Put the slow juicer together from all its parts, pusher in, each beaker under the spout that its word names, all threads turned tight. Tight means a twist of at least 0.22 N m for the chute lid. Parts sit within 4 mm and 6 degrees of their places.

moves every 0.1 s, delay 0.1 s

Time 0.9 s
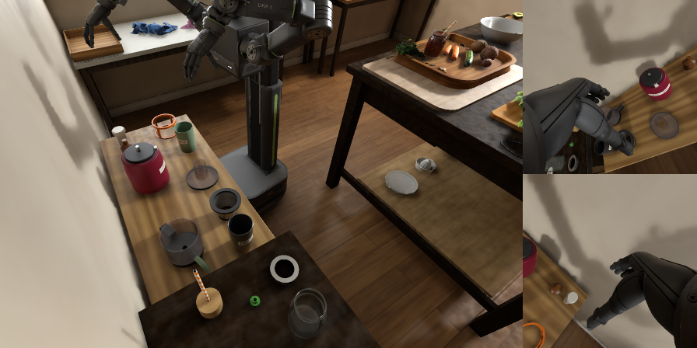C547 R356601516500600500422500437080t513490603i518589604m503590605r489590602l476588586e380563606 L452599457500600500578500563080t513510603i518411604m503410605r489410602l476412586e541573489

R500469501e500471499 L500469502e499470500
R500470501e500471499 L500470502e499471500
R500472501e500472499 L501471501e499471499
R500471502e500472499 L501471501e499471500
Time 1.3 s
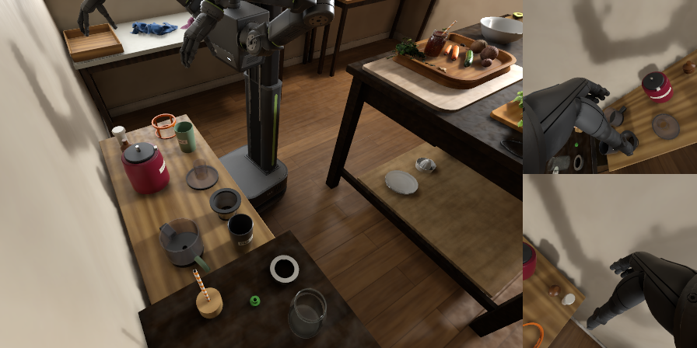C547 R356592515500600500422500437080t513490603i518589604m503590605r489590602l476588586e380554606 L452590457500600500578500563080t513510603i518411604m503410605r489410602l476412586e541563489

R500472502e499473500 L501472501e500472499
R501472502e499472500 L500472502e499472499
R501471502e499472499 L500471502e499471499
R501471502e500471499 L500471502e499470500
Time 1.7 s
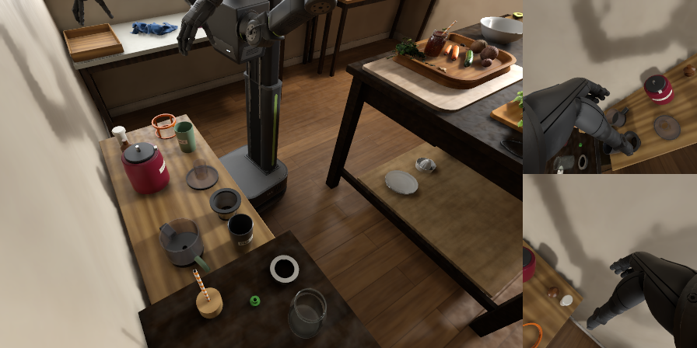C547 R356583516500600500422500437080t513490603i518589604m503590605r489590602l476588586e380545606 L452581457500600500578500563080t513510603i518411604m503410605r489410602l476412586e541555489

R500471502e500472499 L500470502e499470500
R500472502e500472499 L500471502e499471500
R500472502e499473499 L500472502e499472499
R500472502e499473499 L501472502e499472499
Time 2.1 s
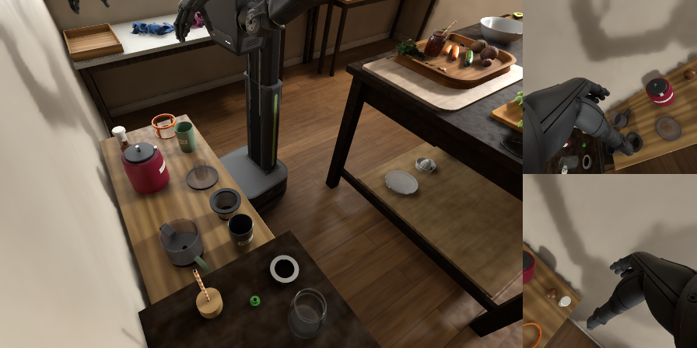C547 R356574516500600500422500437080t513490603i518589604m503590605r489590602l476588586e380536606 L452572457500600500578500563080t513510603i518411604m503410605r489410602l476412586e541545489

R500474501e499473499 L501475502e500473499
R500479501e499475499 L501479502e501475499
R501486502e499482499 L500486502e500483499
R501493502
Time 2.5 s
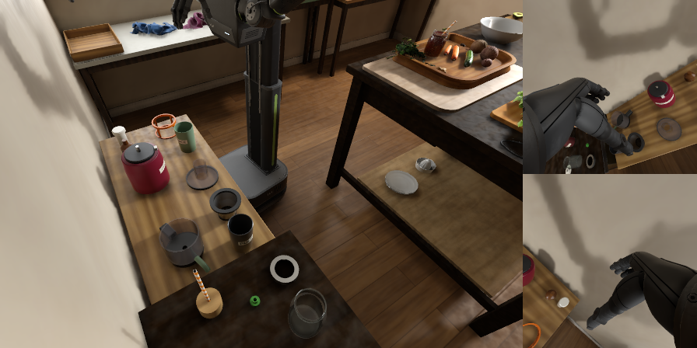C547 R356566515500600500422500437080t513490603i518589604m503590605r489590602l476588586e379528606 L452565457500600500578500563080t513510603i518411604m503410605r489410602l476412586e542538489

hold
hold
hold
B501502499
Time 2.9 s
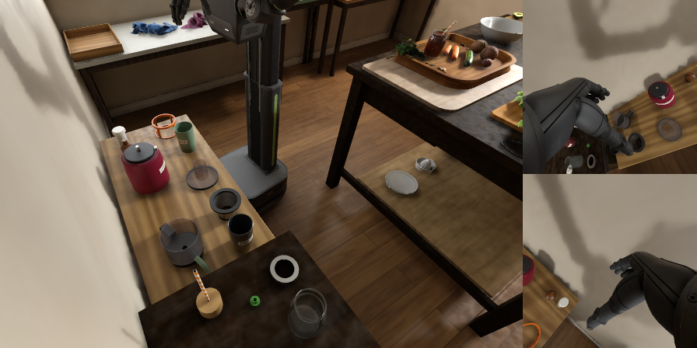C547 R356566515500600500422500437080t513490603i518589604m503590605r489590602l476588586e379527606 L452564457500600500578500563080t513510603i518411604m503410605r489410602l476412586e542537489

B503510497
L501499501 B507521494
B511532490
B515541487
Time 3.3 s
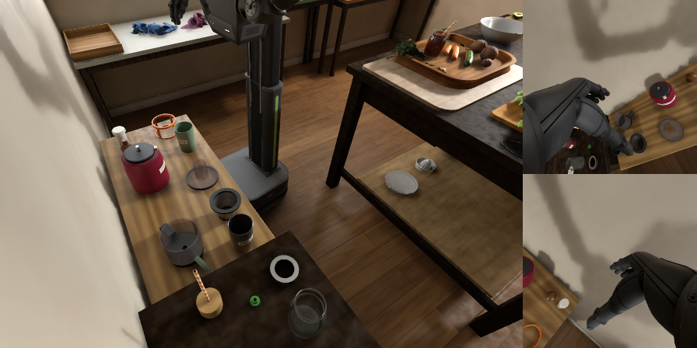C547 R357565512500600500421500439080t513490603i518589604m503590605r489590602l476588586e382527601 L452563452500600499579500562080t513510603i518411604m503410605r489410602l476412586e543537481

B518549485
B521555483
B523559481
B523561480
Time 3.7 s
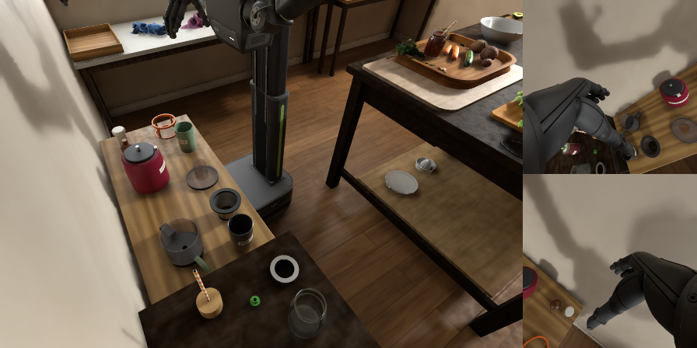C547 R361565494500600500418500442080t513490603i518589604m503590605r489590602l476588586e390527583 L453564429500600500582500558080t513510603i518411604m503410605r489410602l476412586e544537455

B522561481
B521559482
B520554483
B518548485
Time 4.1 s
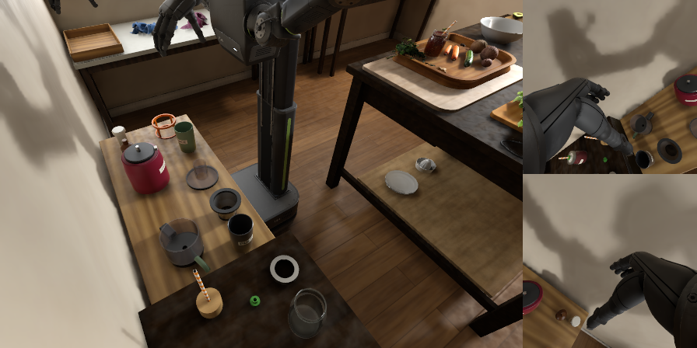C547 R365565475500600500415500447080t513490603i518589604m503590605r489590602l476588586e398527564 L453564406500600500585500553080t513510603i518411604m503410605r489410602l476412586e546537428

B515539487
B511530490
B507519494
hold
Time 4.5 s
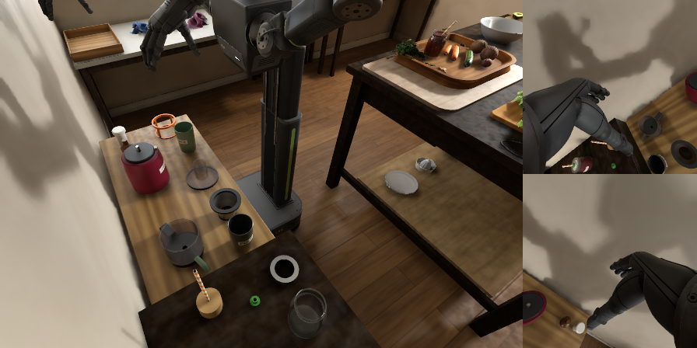C547 R365566465500600500414500449080t513490603i518589604m503590605r489590602l476588586e402527553 L452564393500600501586500551080t513510603i518411604m503410605r489410602l476412586e545537413

hold
hold
hold
hold
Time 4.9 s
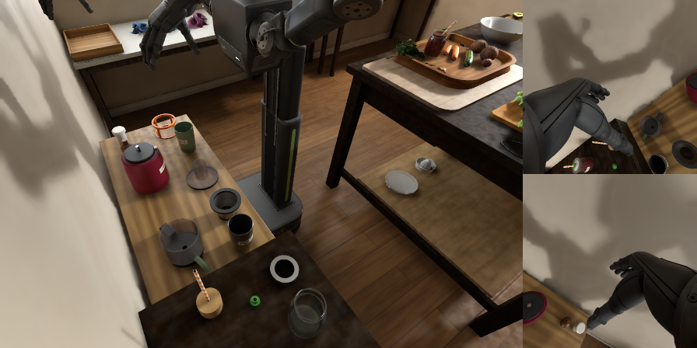C547 R365565467500600500414500449080t513490603i518589604m503590605r489590602l476588586e402527553 L452563395500600500586500551080t513510603i518411604m503410605r489410602l476412586e545537412

hold
hold
hold
hold
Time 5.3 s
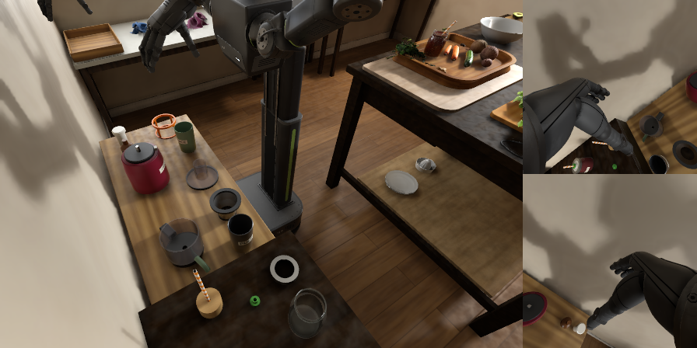C547 R366565465500600500414500449080t513490603i518589604m503590605r489590602l476588586e402527552 L452564393500600500586500551080t513510603i518411604m503410605r489410602l476412586e545537412

R500499504
hold
hold
hold
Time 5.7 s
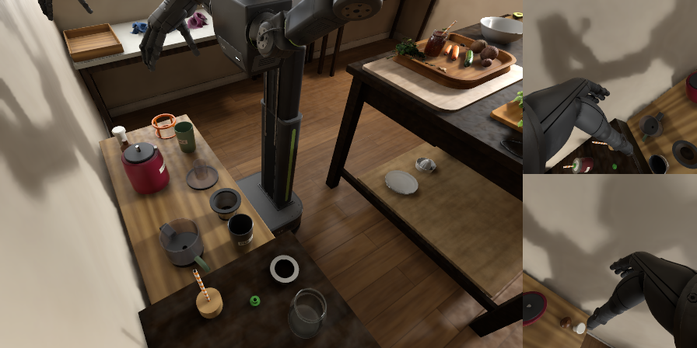C547 R365565466500600500414500449080t513490603i518589604m503590605r489590602l476588586e402527552 L452563394500600500586500551080t513510603i518411604m503410605r489410602l476412586e545537412

hold
R501500502
R504502501498500497500
R509505498494499492500
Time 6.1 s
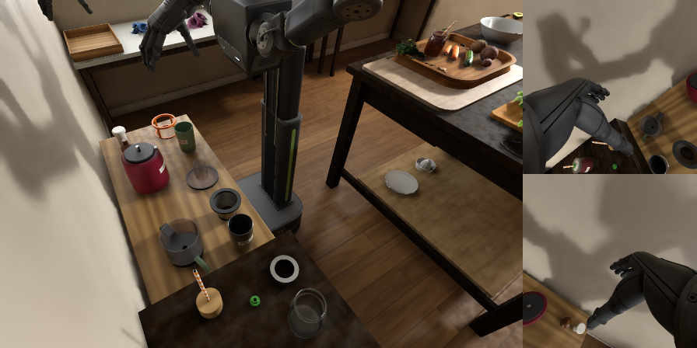C547 R366566466501600500414500449080t513490603i518589604m503590605r489590602l476588586e402527552 L452564394500600500586500551080t513510603i518411604m503410605r489410602l476412586e545537412

R515509493490499485500e492508506
R523511489485499477500e489511509
R530511486480500469500e486515512
R536507484474502461500e483520516
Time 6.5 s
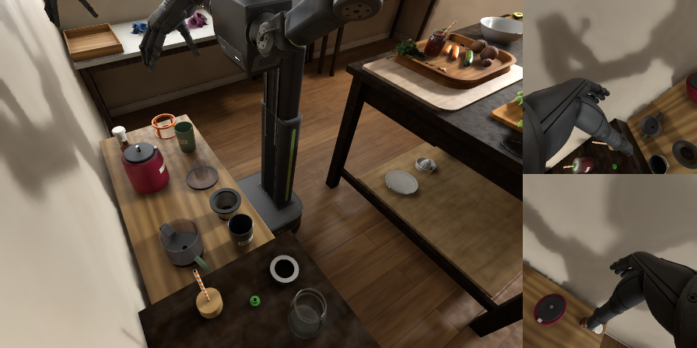C547 R372569462521597486415511448080t513490603i518589604m503590605r489590602l476588586e399530555 L452564394500600500586500551080t513510603i518411604m503410605r489410602l476412586e545537412

R540499483470504453500e480526520
R539488484466508446500e479530524
R534474488464512438500e478535528
R522461493462517431500e479538532
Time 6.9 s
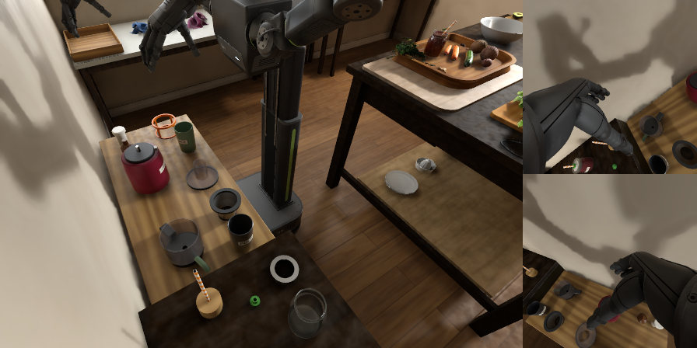C547 R386566455563563454424535445080t513490603i518589604m503590605r489590602l476588586e393538562 L452563394500600500586500551080t513510603i518411604m503410605r489410602l476412586e545537412

R504450501462522425500e481542535
R480445511464527419500e484545538
R455448523466531414500e488548541
R431461536470534409500e493549544
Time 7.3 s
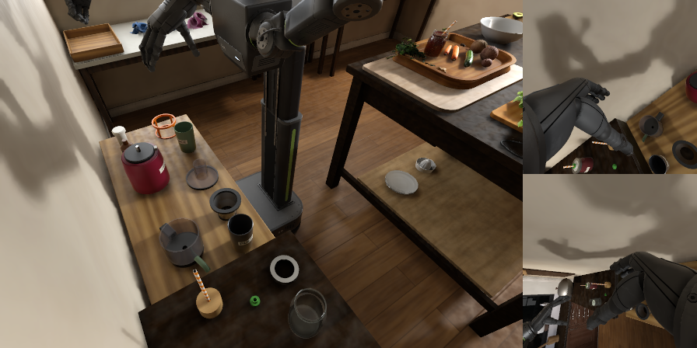C547 R384547455564479426452564440080t513490603i518589604m503590605r489590602l476588586e388551573 L452564394500600500586500551080t513510603i518411604m503410605r489410602l476412586e545537412

R413482549474537405500e498549546
R403510561479538403500e504547547
R405540571484538402500e510545548
R417568577489536402500e516540548
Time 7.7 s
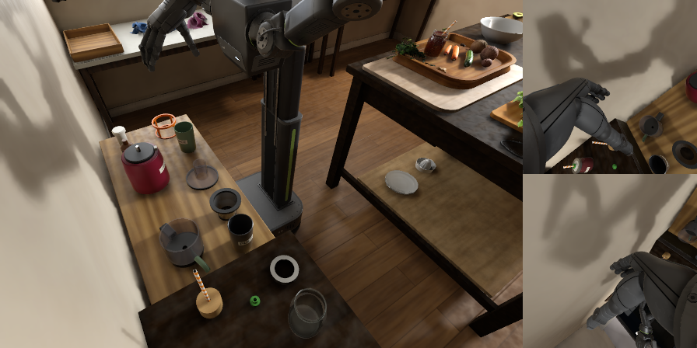C547 R353544472480431430501571430080t513490603i518589604m503590605r489590602l476588586e389565588 L452563394500600500586500551080t513510603i518411604m503410605r489410602l476412586e545537412

R438591580493534403500e521536547
R463607581497531404500e525532545
R485617584499529406500e530529545
R501622591500529409500e535524544
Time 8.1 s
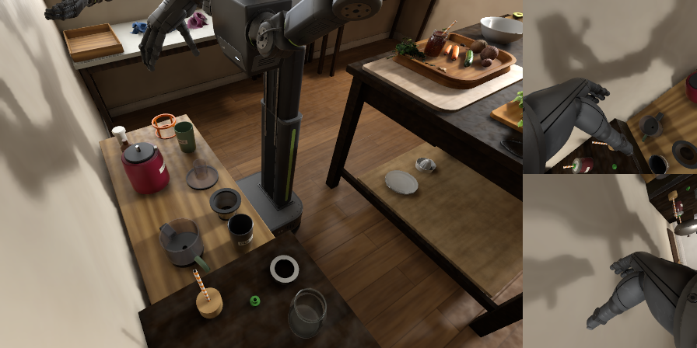C547 R335576498411489455537543417080t513490603i518589604m503590605r489590602l476588586e396576603 L452563394500600500586500551080t513510603i518411604m503410605r489410602l476412586e545537412

R514619598500530413500e540519543
R526607599499530418500
R538589594498529425500
R546568584497527432500e542500531 Le500499500
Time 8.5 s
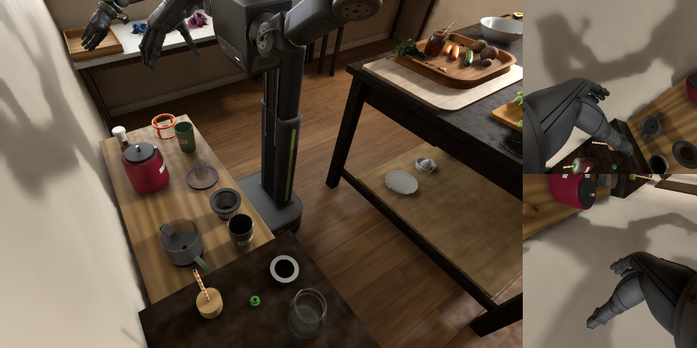C547 R341614529428567482531507405080t513490603i518589604m503590605r489590602l476588586e410582616 L452563394500600500586500551080t513510603i518411604m503410605r489410602l476412586e545537412

R550548572497524440500e539495525
R548530559496520449500e535489519
R543517548496517458500e530489516
R536508536496514466500e525488512
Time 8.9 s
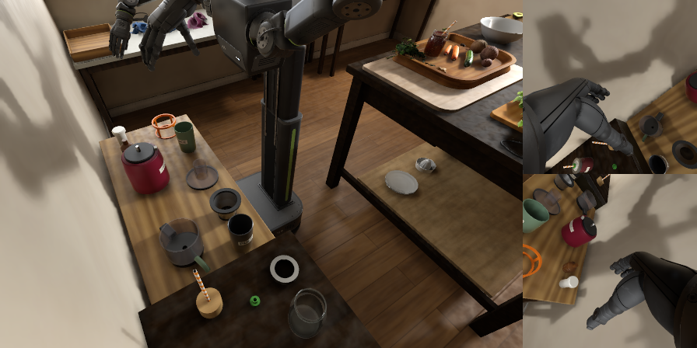C547 R358628549475596489506490401080t513490603i518589604m503590605r489590602l476588586e422580623 L452563394500600500586500551080t513510603i518411604m503410605r489410602l476412586e545537412

R528503527497511474500e518490508
R520501518498507482500
R512500511499504489500
R506499505499502495500
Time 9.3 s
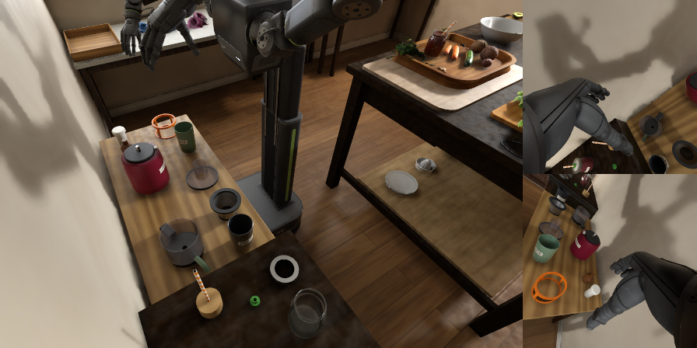C547 R366629556497599486493486401080t513490603i518589604m503590605r489590602l476588586e427577625 L452563394500600500586500551080t513510603i518411604m503410605r489410602l476412586e545537412

hold
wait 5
R502499501
hold
hold
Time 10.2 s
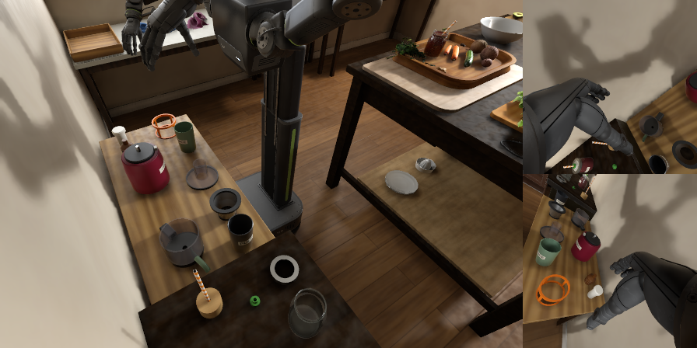C547 R367629557499599486492486401080t513490603i518589604m503590605r489590602l476588586e428577626 L452563394500600500586500551080t513510603i518411604m503410605r489410602l476412586e545537412

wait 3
Li501500500r500507501l500501501
Lm501500500r500532497l501517506
Li502500500m502500500r501553476l505544499
Lr502548460l506553476
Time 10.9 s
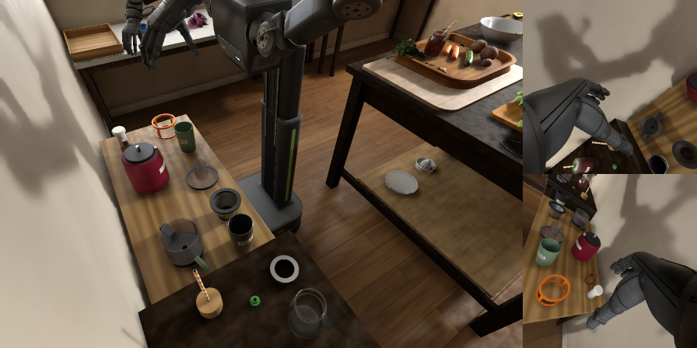C547 R367629557499599486492486401080t513490603i518589604m503590605r489590602l476588586e428577626 L452563394500600500586500551080t513510603i519411604m504410605r489430602l477421590e545537412

Lr502525458l504537460
Lr501505474
Lr500500492l500499485
Lr500500497l500499495
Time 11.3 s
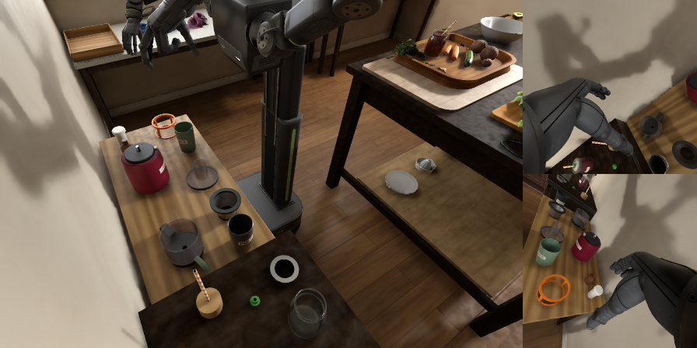C547 R367629557499599486492486401080t513490603i518589604m503590605r489590602l476588586e428577626 L452563394500600500586500551080t513511603i520411604m505410605r492466558l482468553e545537412

L502500500
L504502497
L507505491502501500500e504507497
L512510483503502500500e507513495
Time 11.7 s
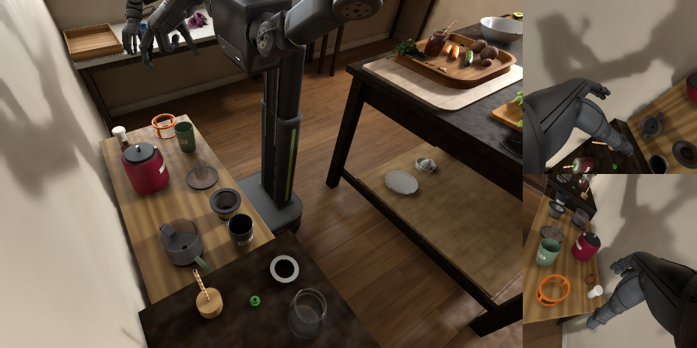C547 R367629557499599486492486401080t513490603i518589604m503590605r489590602l476588586e428577626 L452564393500600500586500551080t513511603i520411604m505410605r492467556l482467551e546538412

L517516475505504501500e511520492
L521523469506506501500e513527489
L523533464507508501500e514534486
L523543463508511502500e512541484
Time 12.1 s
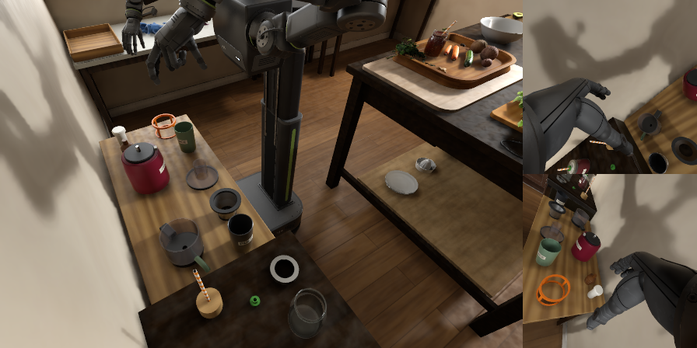C547 R367629557499599486492486401080t513490603i518589604m503590605r489590602l476588586e428577626 L458570385499600507589498546080t513511603i520411604m505410605r492467556l482467551e549545409

L521555463509514502500e509547482
L516566467509518503500
L509577473509522503500
L499587482508527503500e490558476
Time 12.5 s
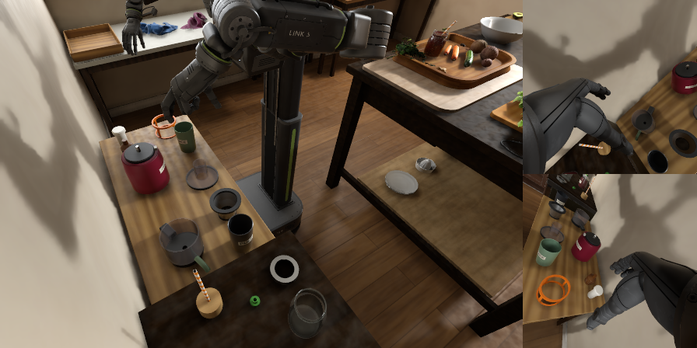C547 R367629557499599486492486401080t513490603i518589604m503590605r489590602l476588586e428577626 L463589374498598518596497529080t513511603i520411604m505410605r492467556l482467551e552561403

L488594493507531504500e481560474
L477598504505535505500e471559474
L468598516503539505500e462555475
L462596526500542505500e453551477
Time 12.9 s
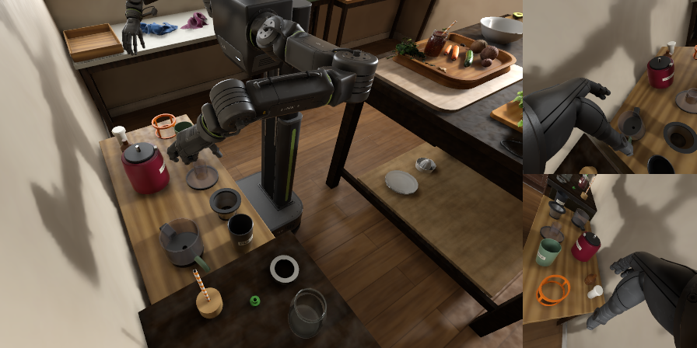C547 R367629557499599486492486401080t513490603i518589604m503590605r489590602l476588586e428577626 L457620373501597525600500493080t513511603i520411604m505410605r492467556l482467551e544580395

L458590534497545506500e446540479
L458583538494546506500e441529482
L460573538491547506500e438517485
L465564535488547505500e435509488
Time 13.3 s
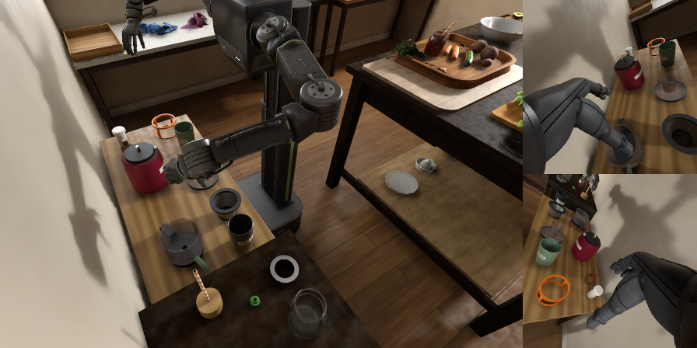C547 R367629557499599486492486401080t513490603i518589604m503590605r489590602l476588586e428577626 L444647384506598520584505447080t513511603i520411604m505410605r492467556l482467551e526591389

L471555528486546504500e437503492
L478546520485545504500e439495495
L484537511485542503500e443489498
L489528502484539502500e447484500
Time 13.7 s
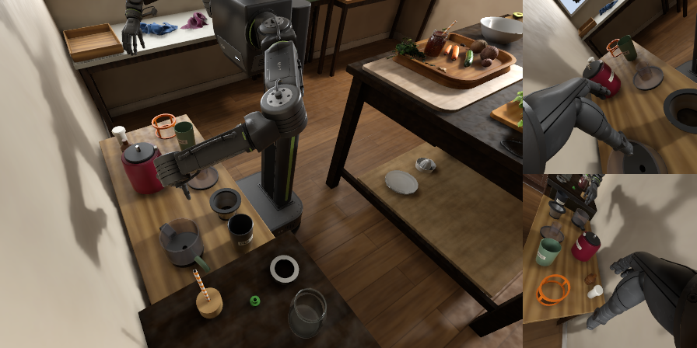C547 R367629557499599486492486401080t513490603i518589604m503590605r489590602l476588586e428577626 L435664391507600501548498413080t513511603i520411604m505410605r492467556l482467551e507591387

L492520494485535501500e455481503
L495513489485531500500e461481504
L497507486487526500500e468484504
L498503485489521500500e474486504
